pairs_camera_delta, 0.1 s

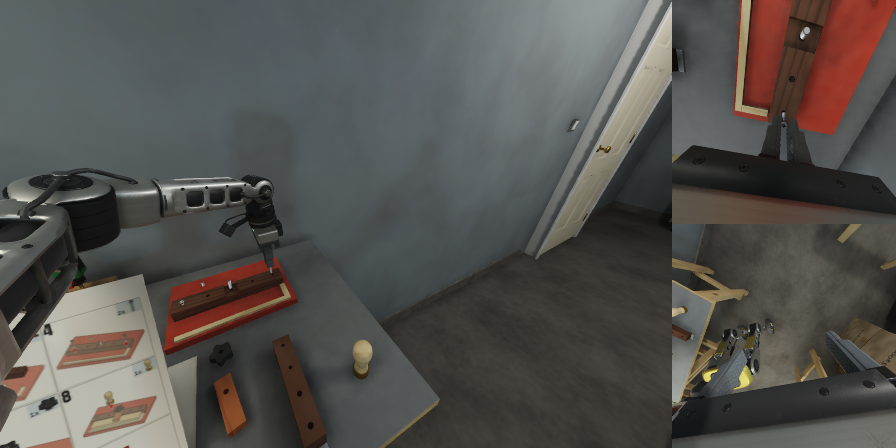R 494 22 47, 0 88 48, 96 14 -26, 110. L -185 102 621, 0 87 48, -48 -42 77, 10. Base. Head 17 29. Camera 484, 0 -88 -48

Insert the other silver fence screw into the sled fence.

R: position x=+0 y=+0 z=+0 | L: position x=+0 y=+2 z=+1 rotation rx=+0.0 ry=-0.2 rz=-0.7 grip=-10 | base forward=+0 left=+0 turn_left=+0.0
